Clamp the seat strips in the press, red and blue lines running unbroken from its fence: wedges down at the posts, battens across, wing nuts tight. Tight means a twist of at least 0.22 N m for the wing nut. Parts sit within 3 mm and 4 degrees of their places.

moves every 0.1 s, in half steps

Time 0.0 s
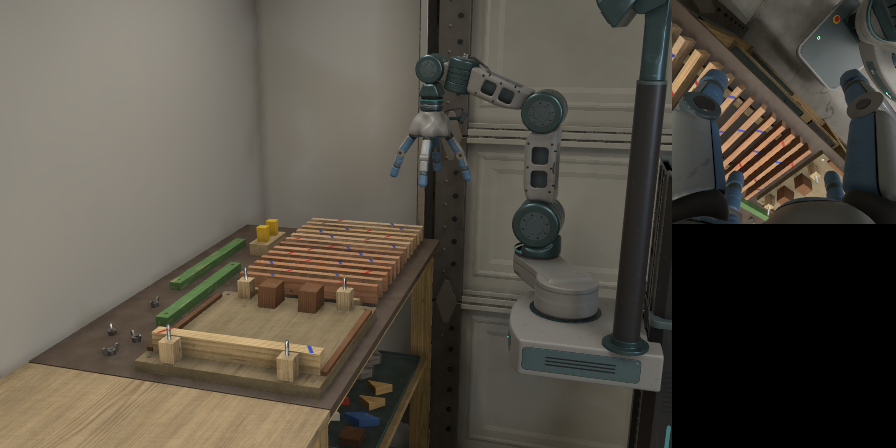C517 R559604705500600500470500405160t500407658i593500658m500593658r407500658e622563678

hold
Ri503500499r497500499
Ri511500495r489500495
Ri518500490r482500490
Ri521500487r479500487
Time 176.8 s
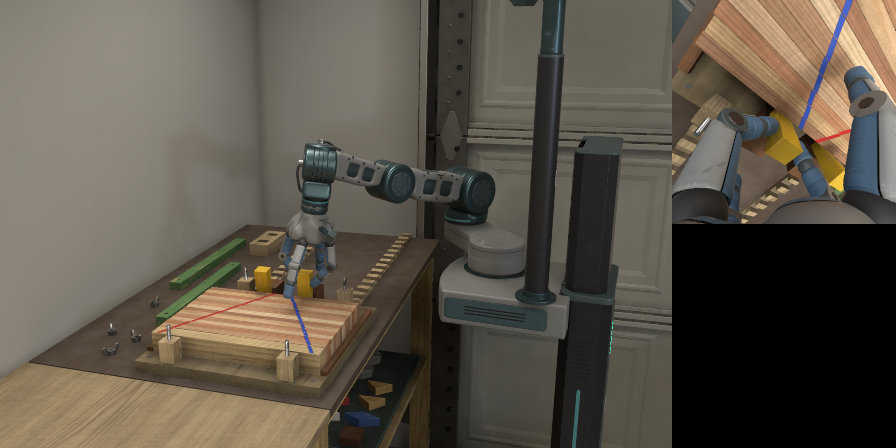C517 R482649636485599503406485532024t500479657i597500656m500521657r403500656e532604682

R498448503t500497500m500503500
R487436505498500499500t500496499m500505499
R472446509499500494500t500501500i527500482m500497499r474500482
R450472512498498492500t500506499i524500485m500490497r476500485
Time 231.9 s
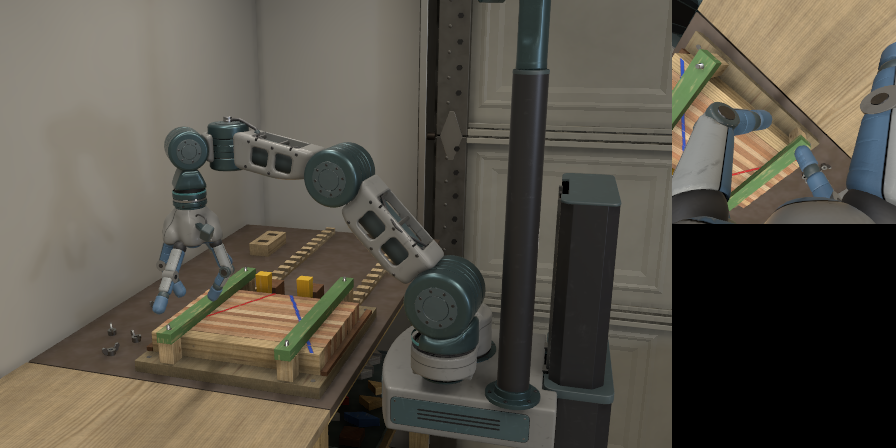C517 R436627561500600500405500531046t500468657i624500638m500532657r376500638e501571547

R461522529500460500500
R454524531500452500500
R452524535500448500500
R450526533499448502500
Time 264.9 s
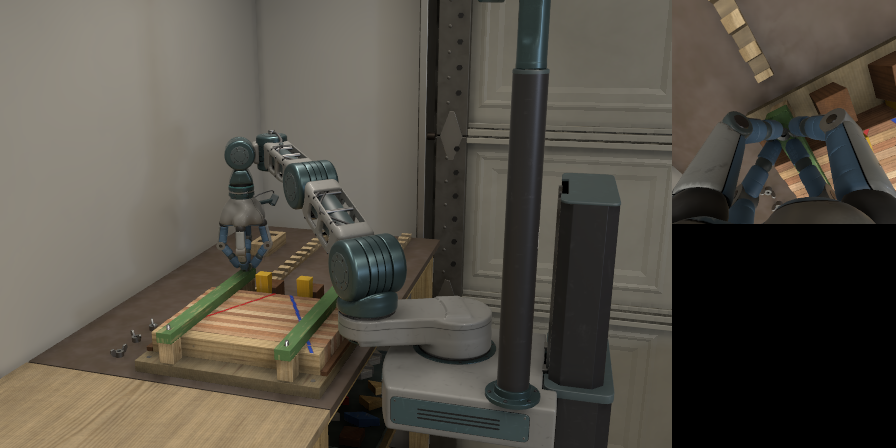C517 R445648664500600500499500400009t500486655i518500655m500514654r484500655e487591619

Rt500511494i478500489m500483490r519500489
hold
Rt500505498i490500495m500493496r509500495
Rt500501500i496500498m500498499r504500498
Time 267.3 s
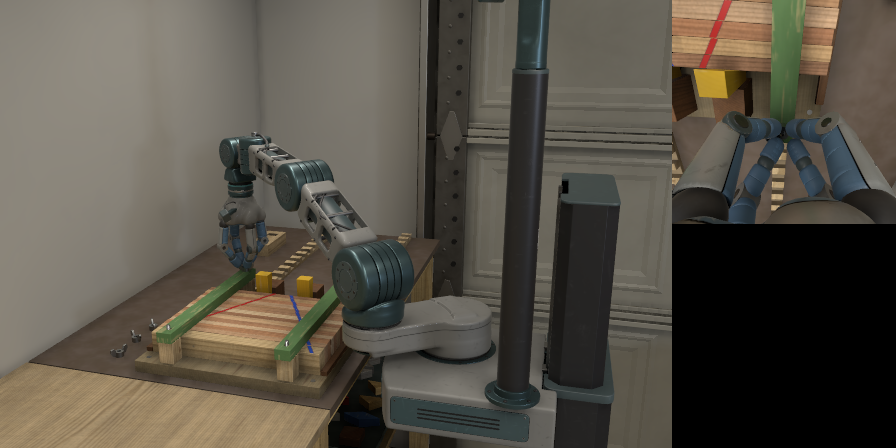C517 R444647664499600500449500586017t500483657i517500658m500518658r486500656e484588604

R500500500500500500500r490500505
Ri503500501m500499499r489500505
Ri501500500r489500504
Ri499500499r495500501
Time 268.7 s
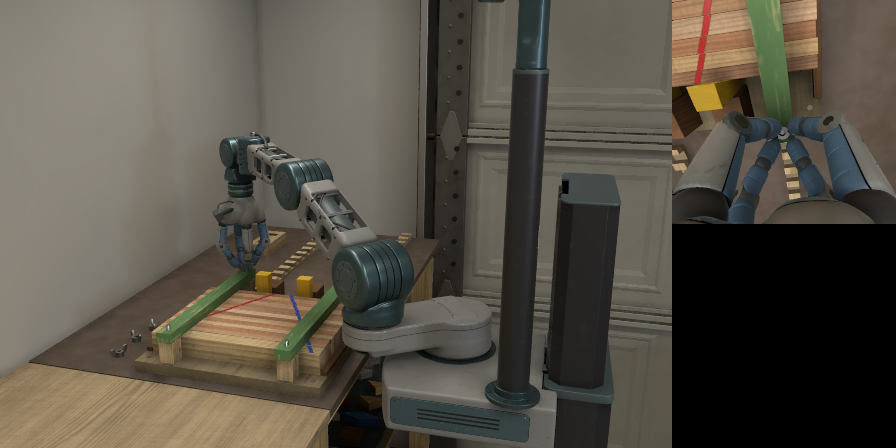C517 R444647664500600500466500594016t500483657i520500658m500517657r480500658e484588604

R500500500500570500500r505500498
R498502499500576500500i492500497
R501502498500560500500r507500497
R502500497500482500500i490500496r509500496
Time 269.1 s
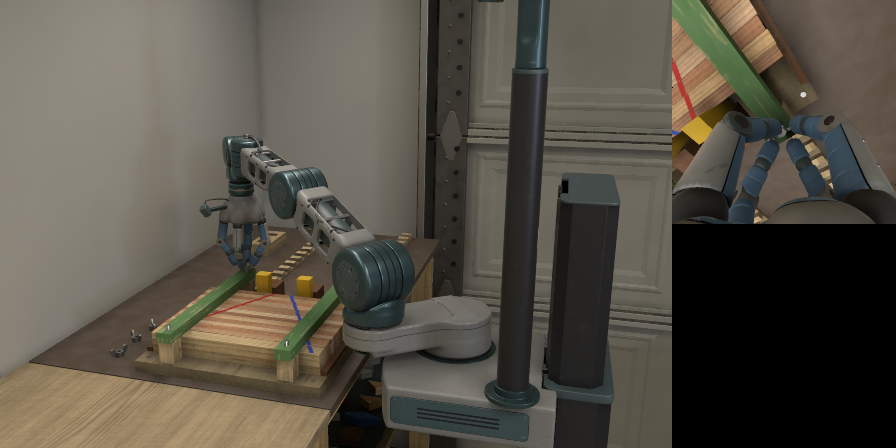C517 R444646665499600501511499599016t500483657i522500659m500517657r479500659e481592604

R500500493i489500496r510500496
Ri488500495r509500496
Ri489500496
Ri489500495
Rr503500499
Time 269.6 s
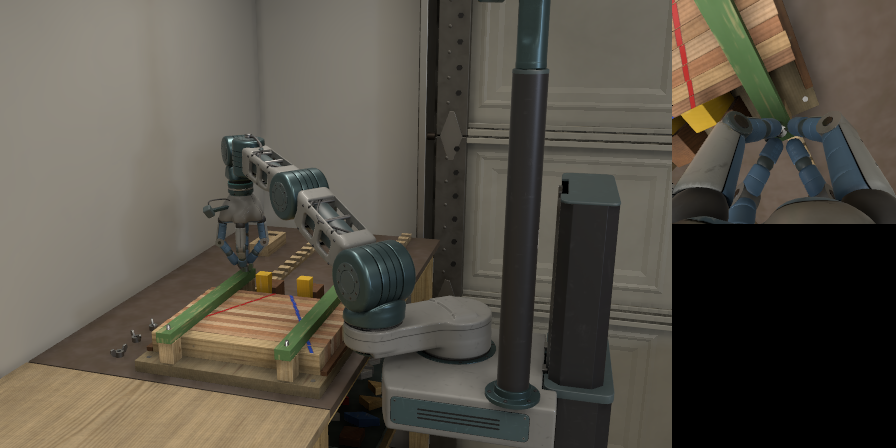C517 R443646665499600501495499600016t500483657i518500657m500517657r485500656e482592604

Ri489500495r502500499
Ri489500495
Ri489500495r501500499
hold
Ri489500496r501500500
Rr501500500
Rr500500501
Ri493500497
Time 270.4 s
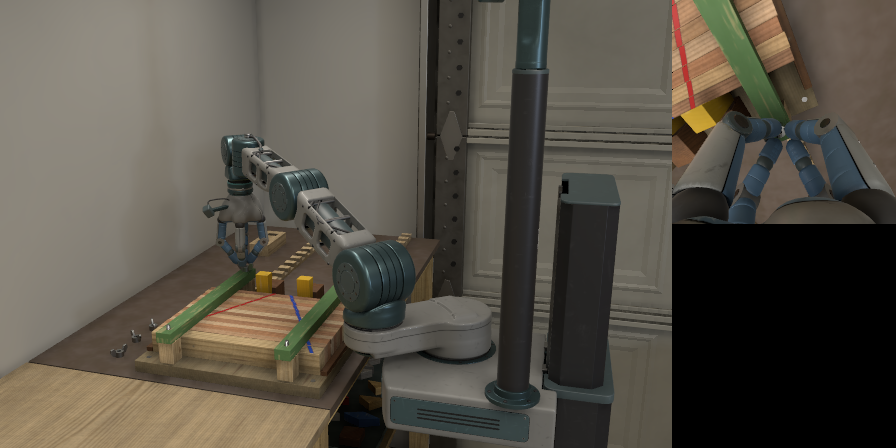C517 R443646665498600502495498600016t500483657i514500656m500517657r484500657e482593604

R500500500500500500500
Ri494500498r499500500
Ri495500498
Ri497500498
R500500500500500500500i498500498
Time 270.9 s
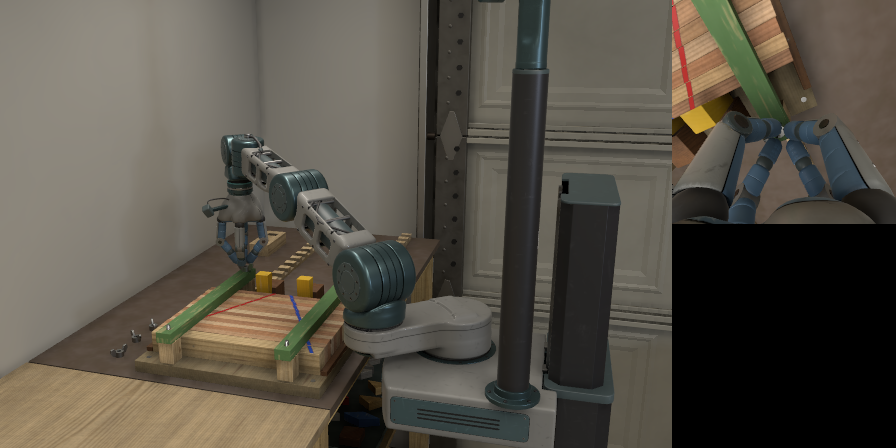C517 R443645665498600502495498600016t500483657i513500656m500517657r483500657e482593604

Ri499500499
Rr499500500
Ri500500501
Ri501500501
R503502499498496499500t500488500i515500501m500512500r488500500
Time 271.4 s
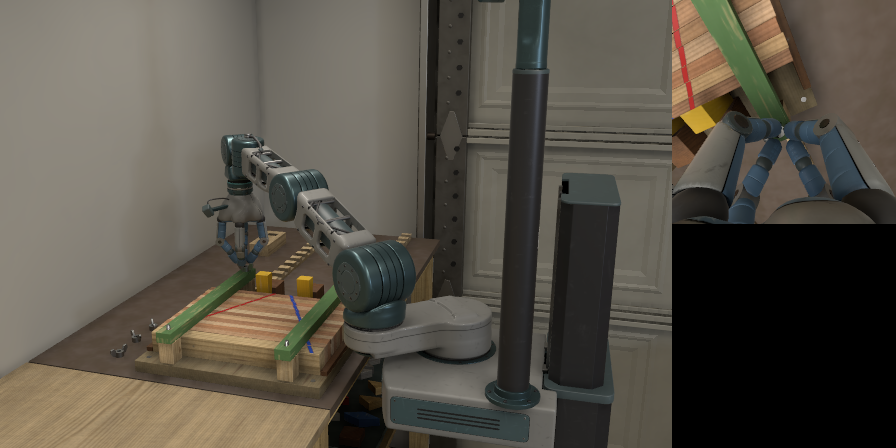C517 R443645665498600502495498600016t500483657i513500656m500517657r482500657e482593604

R506506499497486498500t500484500i523500500m500516500r484500500
R505496496497484498500i525500500
R502472497i513500500
R488458489500488500500i502500501
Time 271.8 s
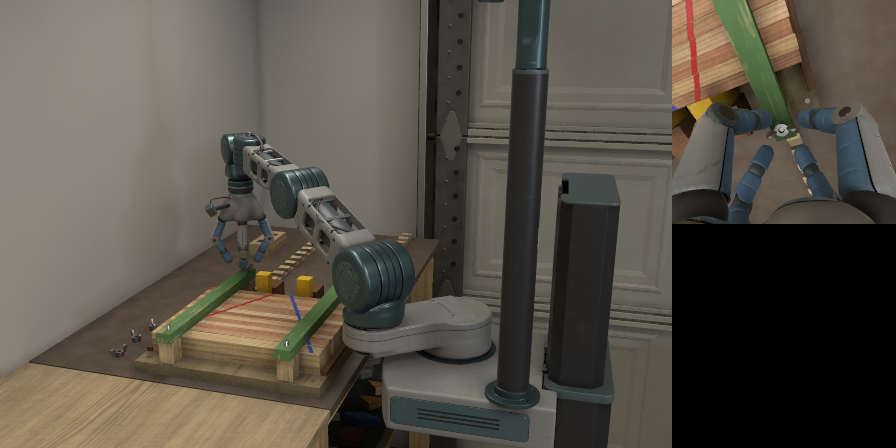C517 R444644664499600500487500599046t500467657i536500657m500532657r468500657e482591604

R469464478500474500500
R446484462501456498500t500496500i501500501m500505500r496500500
R429500448501442498500r496500500
R421512442500436500500
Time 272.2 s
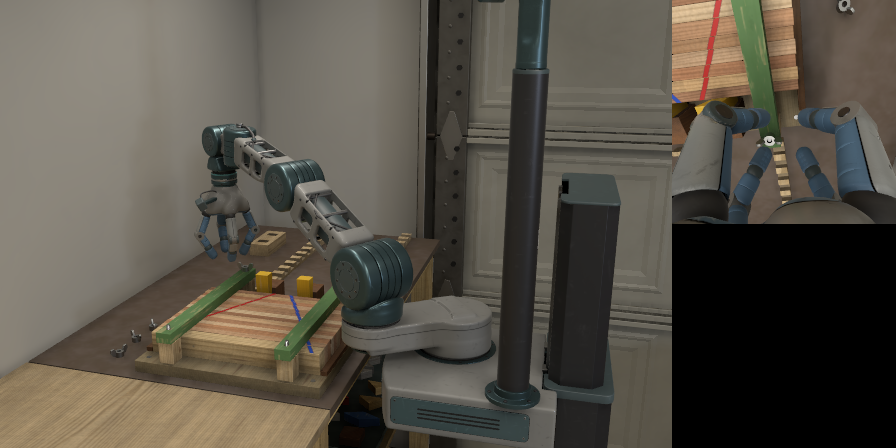C517 R434639657500600501459500591053t500464657i536500658m500536657r464500657e479588602

R419524441498438499500
R424532445498446499500
R429540448500456500500
R431546449500464500500
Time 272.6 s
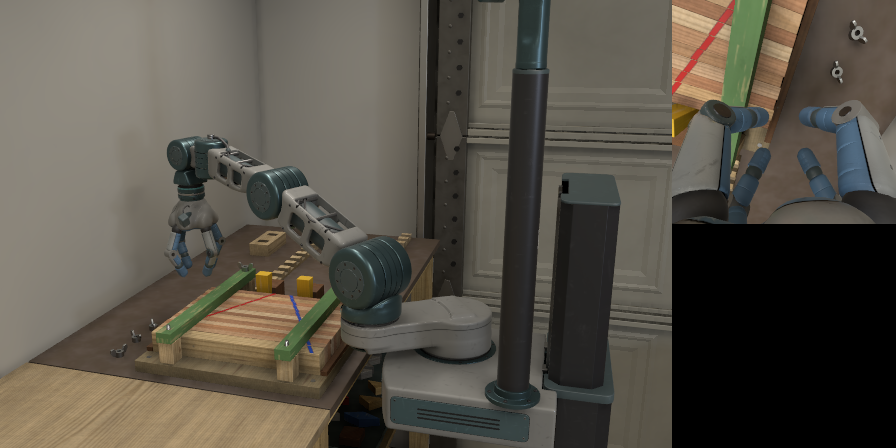C517 R417645645501600500427501568056t500463657i537500658m500538657r463500657e471592599

R432548450500466500500
R433550453500468500500
R435550453499468502500
R440544456499470502500
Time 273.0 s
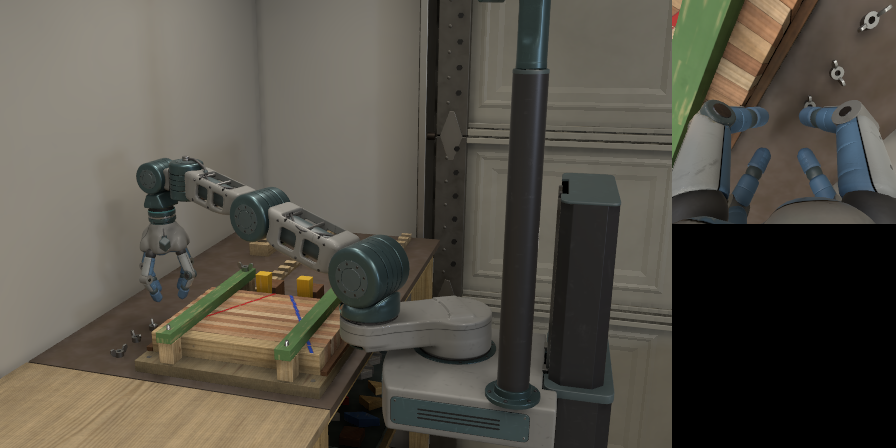C517 R405654636502600500414501551056t500463657i537500658m500538657r463500657e462602597

R454536465500476500500
R470524477500484500500
R485512490
hold
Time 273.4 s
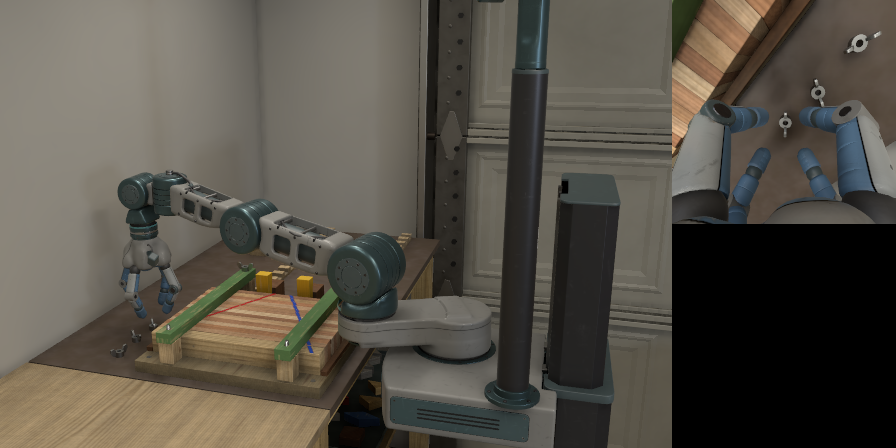C517 R396661630502600500407502537056t500463657i537500658m500538657r463500657e458607597

hold
hold
R499520502501500503500t500511500i488500500m500489500r512500500
R498540503499502504500
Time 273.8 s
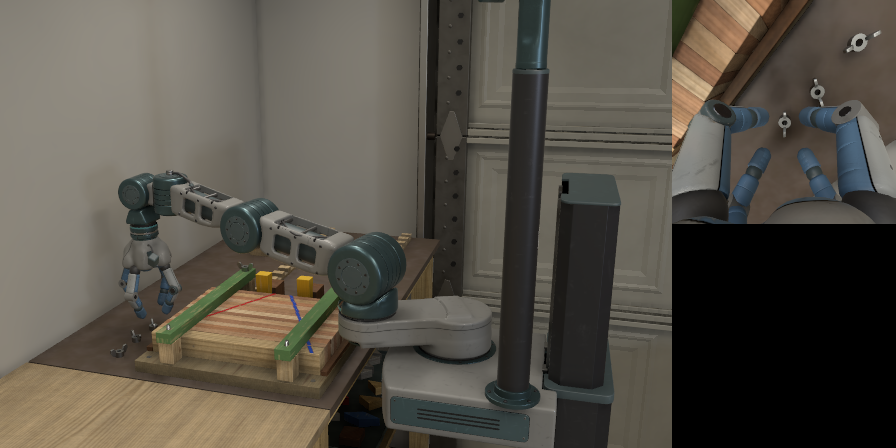C517 R396662630501600500407501537052t500465657i536500658m500536657r464500658e458607597

R498546503t500507500i496500500m500492500r507500500
R499540502t500504498i492500497m500493498r507500497
R500532500t500502500i498500500m500497500r502500500
R500524500t500505498i490500497m500493497r509500497
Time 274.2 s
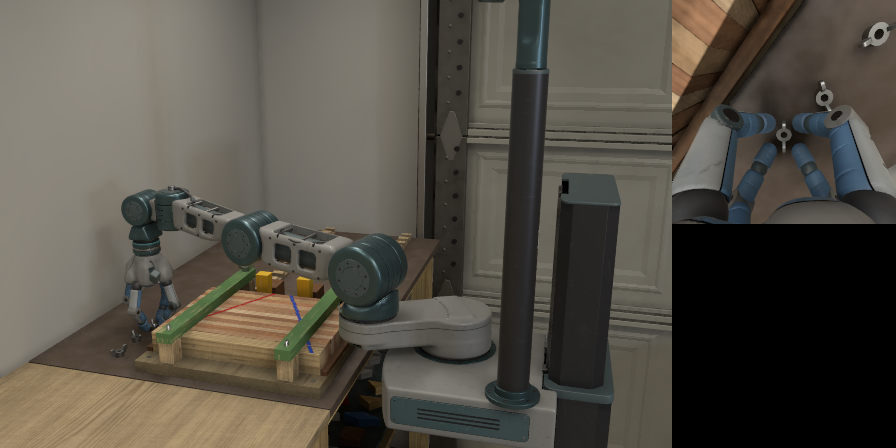C517 R395671630500600500407500538033t500474656i526500657m500526656r475500656e458614596

R500512500t500509497i484500494m500486494r515500494
R500504500t500498501i501500501m500502501r499500501
Rt500502500i497500499m500496499r503500499
Rt500499503i507500503m500503504r492500504
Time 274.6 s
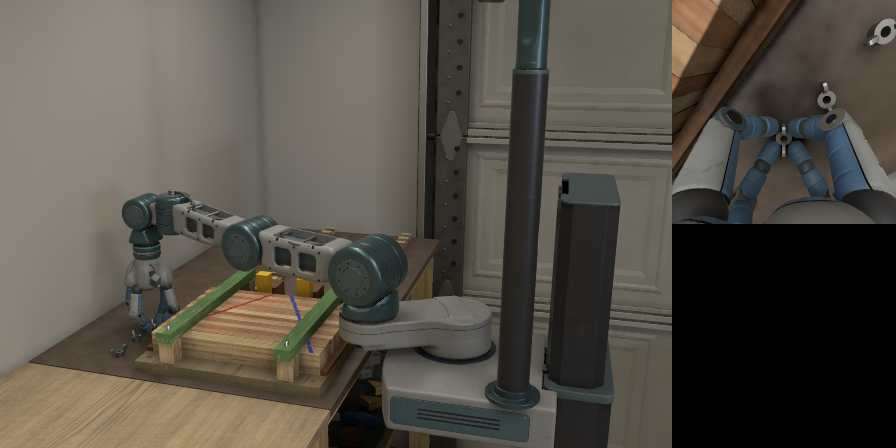C517 R395673630499600500407500538024t500478656i520500656m500521655r480500655e458615596

Rr495500502
Rt500501501m500500502
Rt500504501i502500501m500497501
Rm500496500
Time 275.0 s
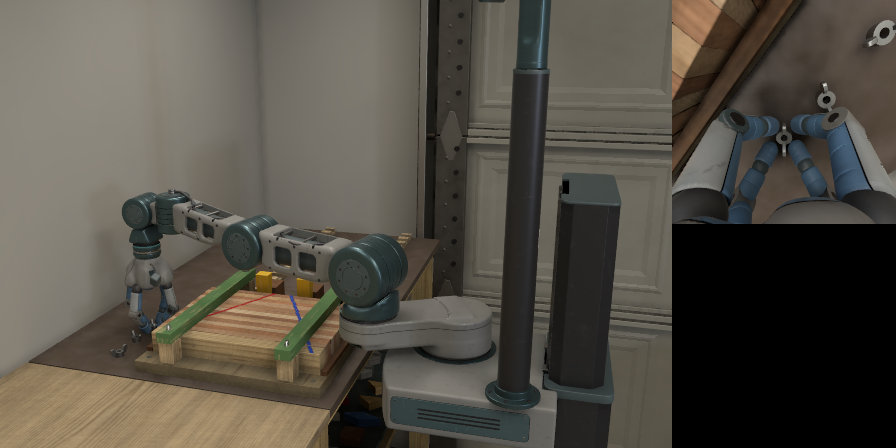C517 R396672630500600500407500538023t500479657i524500657m500521657r476500657e458615596

Rt500504500m500496500
Rt500505500m500495500
Rt500502500i499500500m500499500r501500500
Rt500506496i490500496m500491495r509500496
Rt500511493i482500492m500482490r517500492
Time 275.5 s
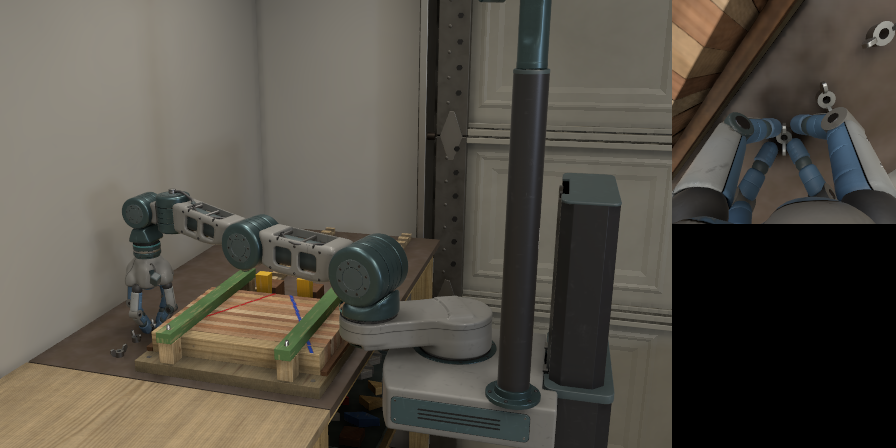C517 R396672630500600500407500538016t500483658i522500657m500518658r477500657e458615596

Rt500515491i479500488m500477486r521500489
Rt500514493i485500492r515500493
Ri487500493r513500493e497508491
Rm500479488e496500485
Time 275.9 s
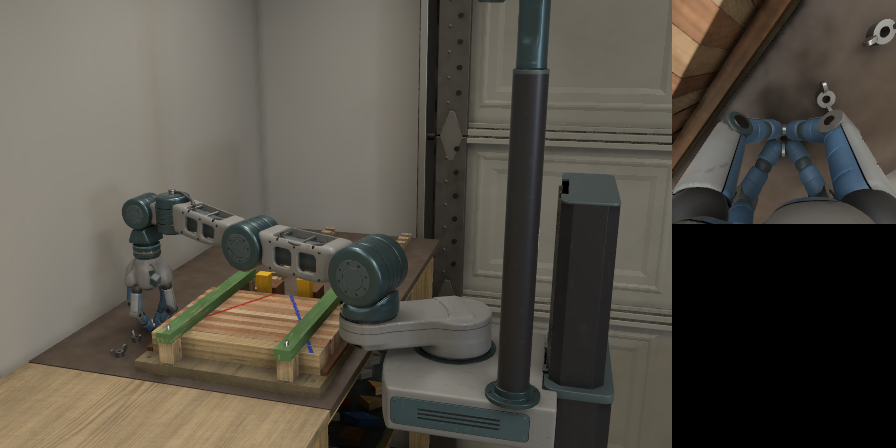C517 R395672630499600500407499538013t500484656i515500654m500516657r484500654e458615596

Re497486483
Re494464484
Re497442486
Re498422489
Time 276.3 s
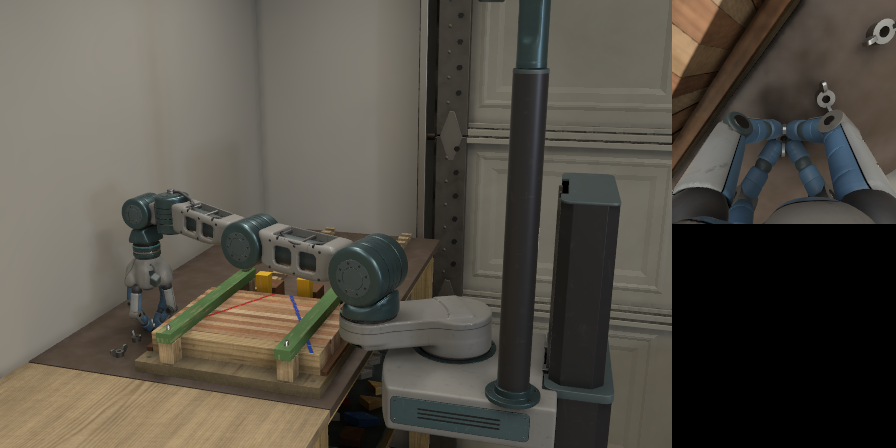C517 R395672630499600499407500538013t500484656i516500654m500516657r484500654e458611595

Re502434497
Re503452507
Re502456511
R502492501e503466509
